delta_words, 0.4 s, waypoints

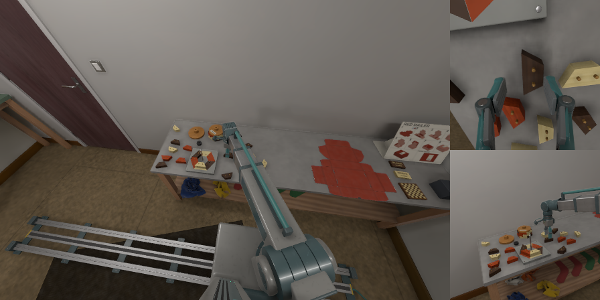R 23 837 610, 0 100 -1, 22 1 98, 51. Base. Camera 899, 0 80 60, 100 0 0

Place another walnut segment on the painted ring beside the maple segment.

R right 6 down 41 away 11 tipaway 0
